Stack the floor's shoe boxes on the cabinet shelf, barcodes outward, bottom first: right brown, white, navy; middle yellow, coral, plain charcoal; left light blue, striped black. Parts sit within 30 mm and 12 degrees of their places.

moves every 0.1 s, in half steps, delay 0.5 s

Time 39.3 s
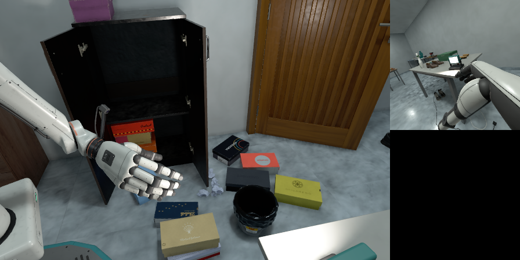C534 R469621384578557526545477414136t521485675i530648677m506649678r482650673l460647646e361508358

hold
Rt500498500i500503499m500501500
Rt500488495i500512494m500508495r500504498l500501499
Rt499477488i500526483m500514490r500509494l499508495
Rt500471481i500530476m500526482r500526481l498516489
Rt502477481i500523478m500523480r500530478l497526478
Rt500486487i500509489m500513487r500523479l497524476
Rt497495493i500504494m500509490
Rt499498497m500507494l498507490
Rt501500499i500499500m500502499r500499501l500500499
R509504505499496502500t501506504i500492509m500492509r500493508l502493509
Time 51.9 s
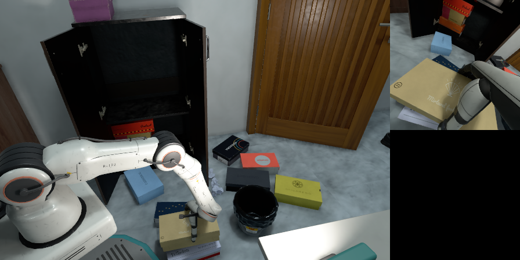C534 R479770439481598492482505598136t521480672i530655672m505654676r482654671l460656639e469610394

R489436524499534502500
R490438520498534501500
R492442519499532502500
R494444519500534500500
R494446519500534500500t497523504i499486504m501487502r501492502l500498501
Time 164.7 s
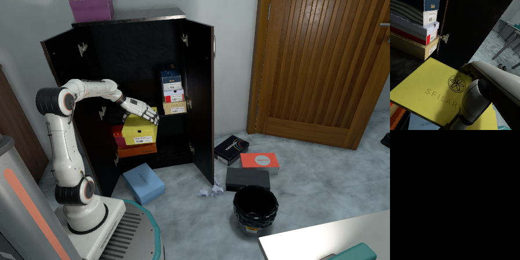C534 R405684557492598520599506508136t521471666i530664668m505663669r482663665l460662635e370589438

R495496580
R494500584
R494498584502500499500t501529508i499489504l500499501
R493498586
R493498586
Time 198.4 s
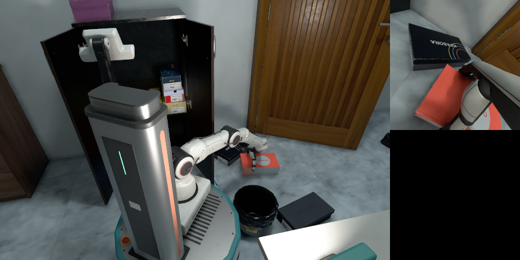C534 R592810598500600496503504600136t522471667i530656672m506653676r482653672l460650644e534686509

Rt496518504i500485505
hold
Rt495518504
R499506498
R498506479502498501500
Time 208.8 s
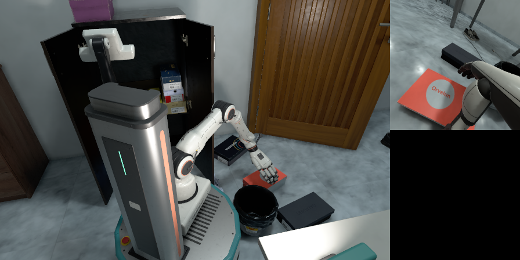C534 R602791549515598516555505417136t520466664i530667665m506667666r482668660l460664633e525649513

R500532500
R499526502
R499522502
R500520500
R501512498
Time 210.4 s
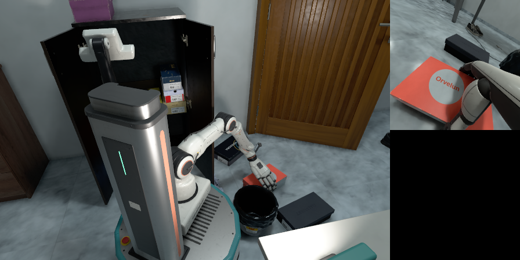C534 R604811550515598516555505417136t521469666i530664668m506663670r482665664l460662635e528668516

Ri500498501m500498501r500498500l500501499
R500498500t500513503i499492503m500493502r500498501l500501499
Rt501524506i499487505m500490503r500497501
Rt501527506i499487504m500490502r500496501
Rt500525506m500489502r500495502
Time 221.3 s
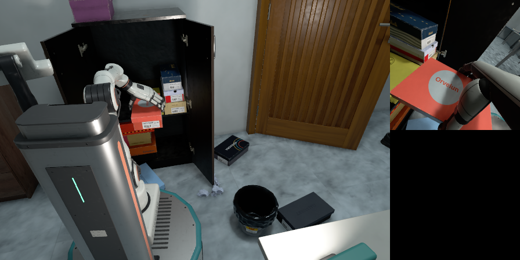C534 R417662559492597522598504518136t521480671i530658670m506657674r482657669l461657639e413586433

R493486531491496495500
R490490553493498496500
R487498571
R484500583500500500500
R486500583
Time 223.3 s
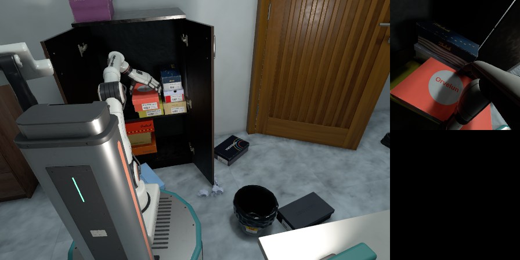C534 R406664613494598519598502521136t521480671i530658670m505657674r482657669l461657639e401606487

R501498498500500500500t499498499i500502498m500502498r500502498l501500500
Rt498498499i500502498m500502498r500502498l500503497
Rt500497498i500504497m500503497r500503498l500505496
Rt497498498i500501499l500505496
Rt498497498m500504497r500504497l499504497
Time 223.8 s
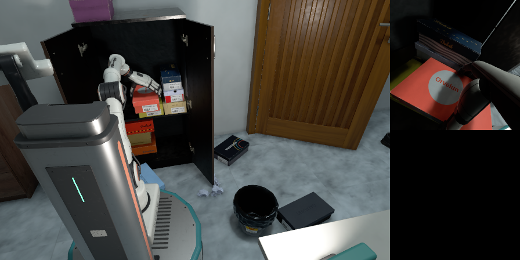C534 R406667613494598520598502521136t522478671i530660669m505658674r482657669l461658639e401606487

Rt501496498i500500501r500504497
Rt502496498i500500501l499500500
Rt502497499i500501501
hold
hold
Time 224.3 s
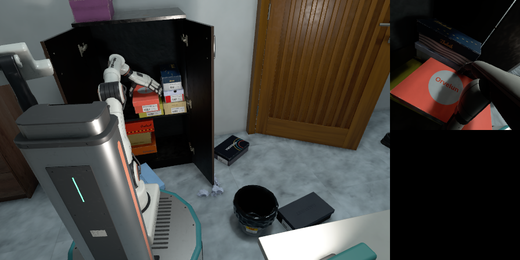C534 R405667613494598520598502521136t520474668i530663666m505662670r482661666l461661636e401606487

hold
R502494486
R504492474
R504490466
R506494460
R510494445
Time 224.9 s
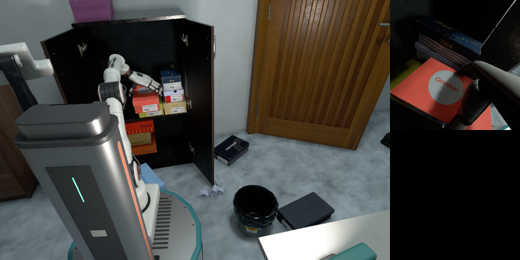C534 R405667613494598520598502521136t521469666i530664667m505665668r482665663l460662635e401606487

R515496429
R516496417
R517496407
R516496405
R515500415t500502501i500497502m500497502r500497502l500498502
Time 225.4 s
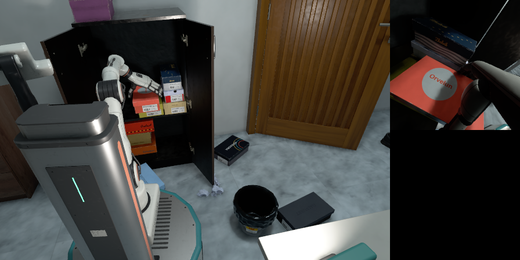C534 R406666606494598520598502521136t521469666i530664667m505665668r482665663l460662635e402601480

R515514442498506501500t500509506i500491506m500491506r500491506l500492506
R514528469497512503500t500512507i500487508m500488508r500488508l500488509
R509532490496514505500t500510506i500487507m500488507r500488507l500489508
R506526500497512503500i500487505m500488504r500488504l500490506
R504514501t500507503i500489502m500488501r500488501l500490506
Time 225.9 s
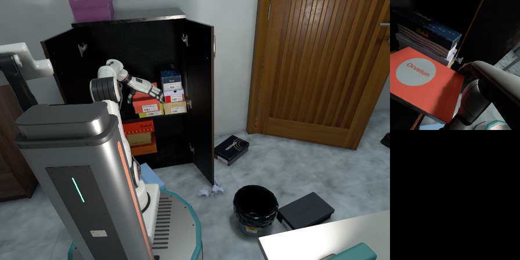C534 R410665584493598521598502522136t521469666i530664667m505665668r482665663l460662635e407590458

R502504501t500510503i500492501m500494500r500494500l500493504
Rt500510502i500496500m500495500r500495500
Rt500507501i500495500m500494500r500494500l500496502
Rt500505500i500495500
Rt500504500i500495500m500494500r500495500l500496502
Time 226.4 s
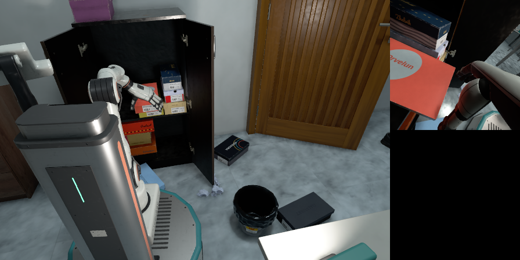C534 R413672576492598520599505513136t521481674i530647677m505649678r482649672l460647646e408589454

Rt500504500m500495500r500496500l501497501
Rt500504500
Ri500498500m500499500
R499498502t500509501i500495501m500498501
R498498512t500501500i500499500m500499500
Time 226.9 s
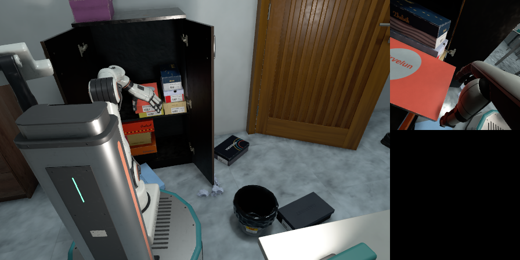C534 R413672576493598520599505512120t521495677i530635678m506637678r482637672l460638651e408589455

R498500522i500502500m500501500l500499501
R497500530m500501500
R497498537l499500500
R497498545
R500498550l500501500
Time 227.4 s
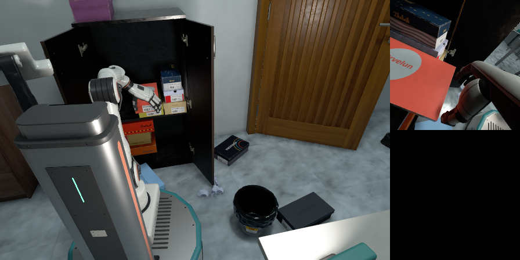C534 R413672576493598520599505512108t521502677i530630678m506632678r482633672l461635652e408589455

R501498552t501499500
R499498554502498501500
R497498553t502499500
R495498551i501500500
R495498544
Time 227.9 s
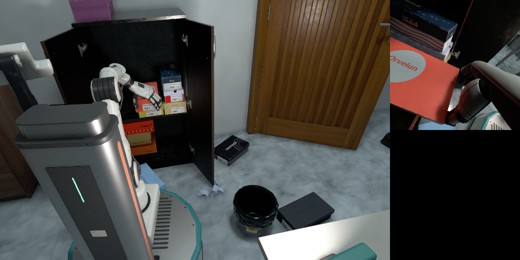C534 R412672585493598519599505512109t520501677i529632678m506632678r482633672l460634652e406592464

R497498532
R497498516
R499496502i500501499
R503494484
R506490466t501500499
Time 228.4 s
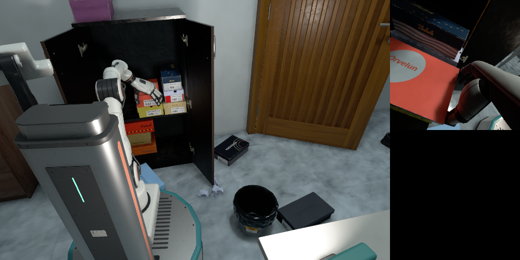C534 R412672600493598519599505513110t521501677i530632678m506632678r482633672l461635652e404599477

R509486448t499500500i500500501
R513484437
R514482433
R514482433i500499500
R512484439
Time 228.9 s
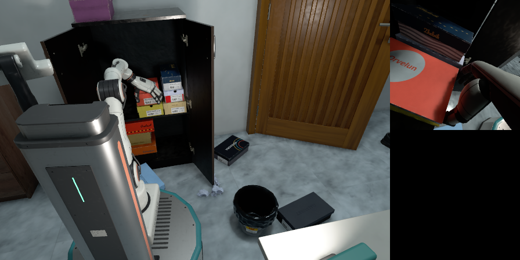C534 R411672603493598520599505513111t522500677i530632678m506632678r482633672l461635652e404601480

R511488449
R507492462
R506492475
R503494484
R502498492
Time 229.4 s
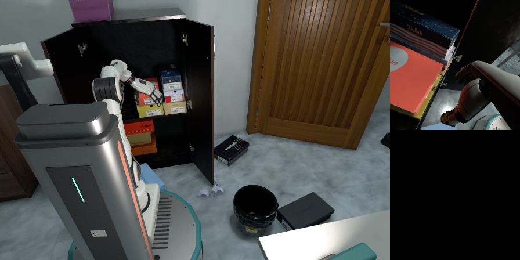C534 R414668587492597521599505513111t521500677i530632678m506632678r482633672l461635652e407592464

hold
hold
R509510484t500494500i500507500m500507500r500506500l500505498
R520526466498498501500t500488500i500512500m500512500r500511500l500509496
R529540450t500485498i500515498m500516499r500512500l499512494
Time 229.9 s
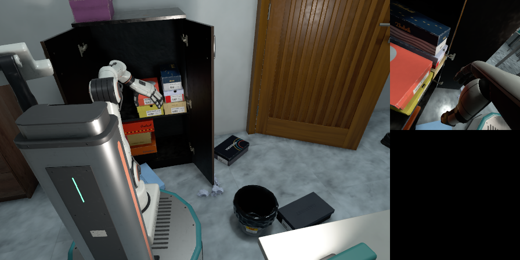C534 R416666578492598520599505513110t521500677i530632678m506632678r482633672l461635652e409589455

R533548439498498501500t500485495i500515495m500516496r500517497l500509495
R536556429496498501500t500485492i500514493m500516493r500515494l500513491
R536560423495498503500t500483491i500515491m500512492r500517490l500517488
R534562420495498503500t500483491i500514490m500516489r500517488
R532562422496498501500t496489494i500512491
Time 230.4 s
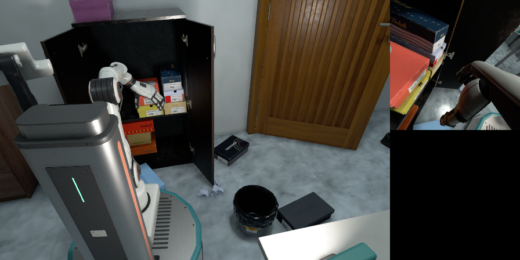C534 R418669574492598519599505514125t521493677i530640678m506639678r482639673l461640650e410588452

R529560425496498501500t498495496l499506495
R526558426494498500500t501498498l499506495
R521550435496498501500
R516540446496498501500
R510528461
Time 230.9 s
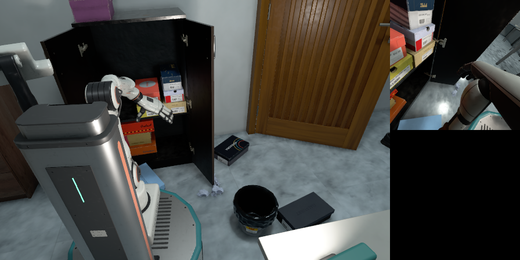C534 R427685555489598516598508516136t522467666i530664667m505664668r482666662l461660636e413586437

R506522475
R505512485498500499500
R502504492
hold
hold
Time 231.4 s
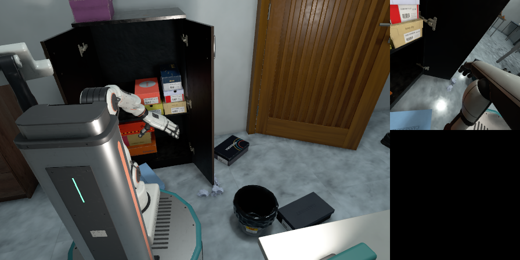C534 R434700537488598513598510518136t521461662i530671662m505671663r482672658l460666631e413586426

hold
B500499498
B502495490
B503490479
B505486469
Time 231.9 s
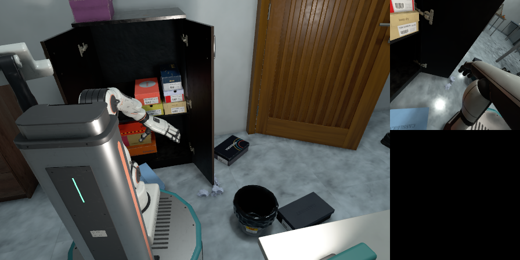C534 R435703533488599512598510518136t521461662i530671662m505671663r482672658l460666631e413587424

B506482459
B508477449
B509473441
B509470434
B509467428
B510466425
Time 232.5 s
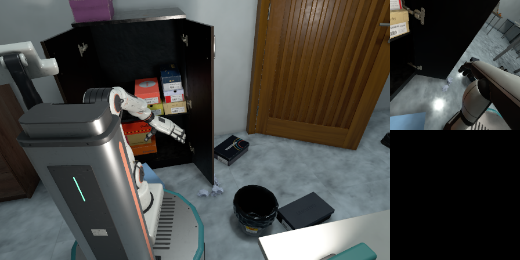C534 R445703532489599512599510513136t521461662i530671662m505671663r482672658l460666631e418586425

B511465422
B511464421
B510465423
B509467426
B509468429
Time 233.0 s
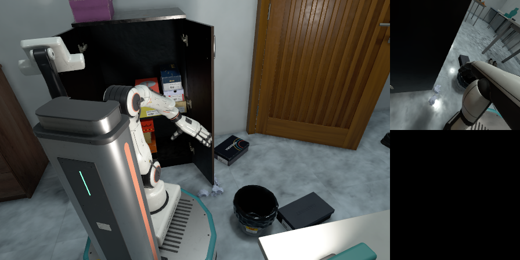C534 R486703526492599514599510490136t521461662i530671662m505671663r482672658l460666631e435586428

B509471436
B509474442
B507478450
B506481458
B505486469
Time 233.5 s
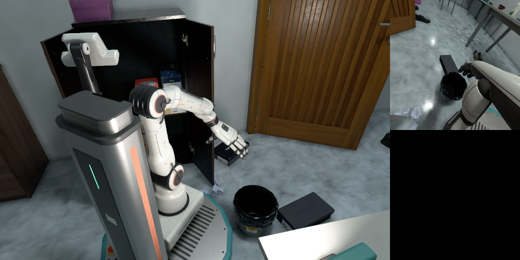C534 R534703504496599516592510461136t521461662i530671662m505671663r482672657l460666631e456586426

B503491480
B501496491
hold
hold
R517512505500504500500
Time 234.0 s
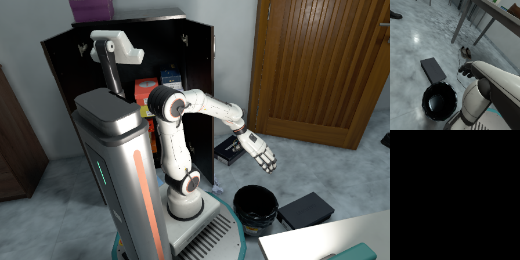C534 R563703481499599517582510443136t521461662i530671662m505671663r482672657l460666631e471586420

R537528509499508502500
R555542512499510502500
R564552515499514502500
R575560516499516502500
R581566516498516501500
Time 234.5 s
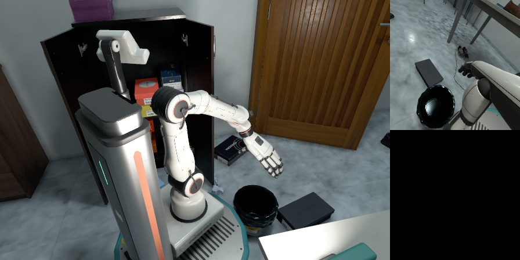C534 R568703476500599517579510440136t521461662i530671662m505671663r482672657l460666631e473586419

R581570514499516502500
R580572511499514502500
R581572509500514500500
R579572507500514500500
R578574504500514500500
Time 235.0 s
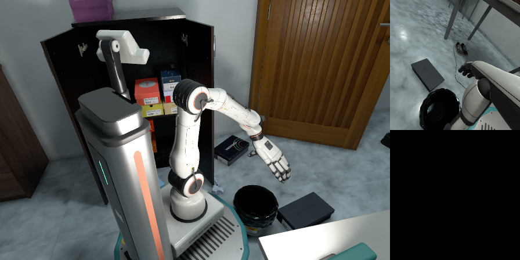C534 R583715480499599516572512432136t521461662i530671662m505671663r482672657l460666631e492588435

R577574502500512500500
R575576501500512500500
R571578498500512500500
R570578496499510502500
R571580494499510502500
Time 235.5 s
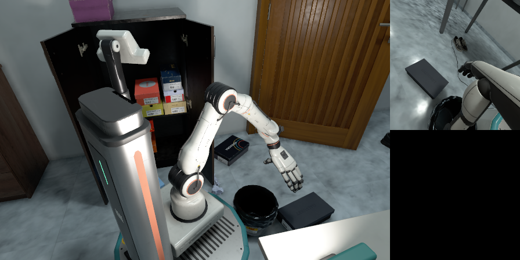C534 R605736483497599515561514422136t521461662i530671662m505671663r482672657l460666631e518600451

R569584491502510501500
R564584490502508501500
R562580489500506500500
R558578488500506500500
R547568489
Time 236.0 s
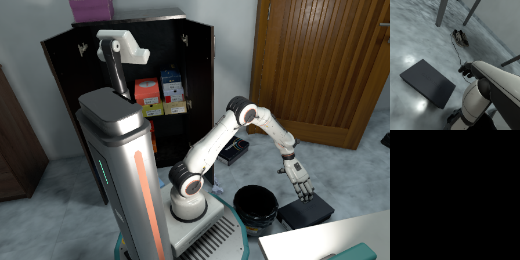C534 R625758483495599515552516416136t521461662i530671662m505671663r482672657l460666631e540620460

R536556490501504498500
R528540492501504498500
R517528493
R510514495501500498500
R505506497
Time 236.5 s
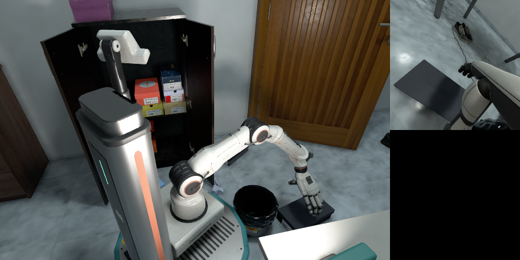C534 R642781480492598516545517412136t521461662i530671662m505671663r482672657l460666631e555647461

hold
hold
hold
hold
hold
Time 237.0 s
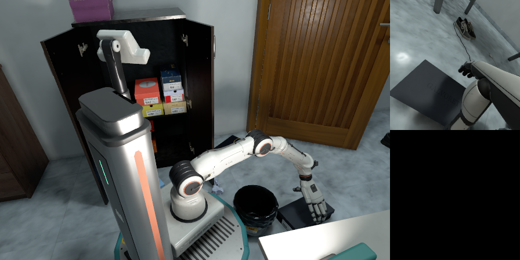C534 R649792478492598516543518412136t521461662i530671662m505671663r482672657l460666631e559661461

hold
R501498498
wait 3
R499516502500502500500
R498534506
R498550508
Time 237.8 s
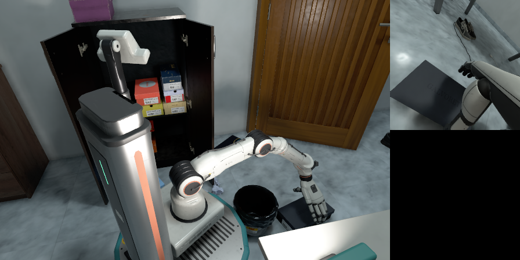C534 R649792478492598516543518412136t521461662i530671662m505671663r482672657l460666631e559661460

R502552509
R500550506
R500542506
R501534504
R499528502
R500524500
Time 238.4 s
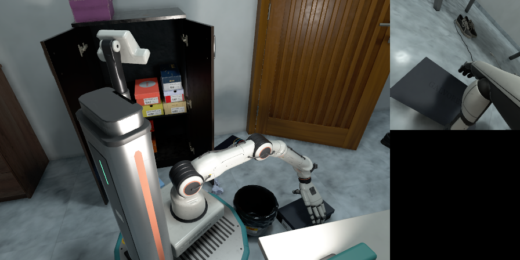C534 R649799479492598516542518411136t521461662i530671662m505671663r482672657l460666631e560668461

R500522500
R500514500
hold
hold
Rt500503502i500496503m500496503r500497503l500496504
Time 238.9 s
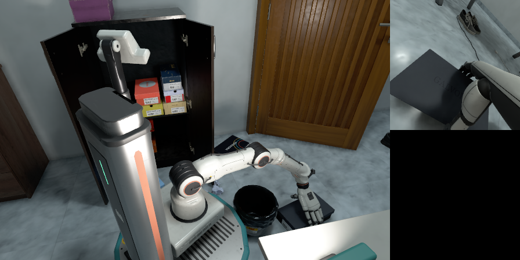C534 R649811480492598516542518411136t521461662i530671662m505671663r482672657l460666631e560680462

Rt500506502i500494504m500494504r500494504l500493506
Rt500505502i500494504m500494504r500494505l500494505
Rt500504502i500495504m500495504r500494504l500501499
Rt500499499m500496503r500495504
Ri500496503m500495503r500495504
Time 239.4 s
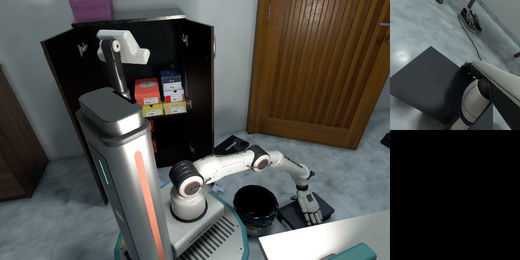C534 R649814480492598516542518411136t521461662i530671662m505671663r482672658l460666631e559684462

Ri500495503m500495503r500495503
Rt500499500i500495503m500496503r500494504
Ri500501500m500496503r500495503
Rm500496503r500495503
Rm500495503r500495503
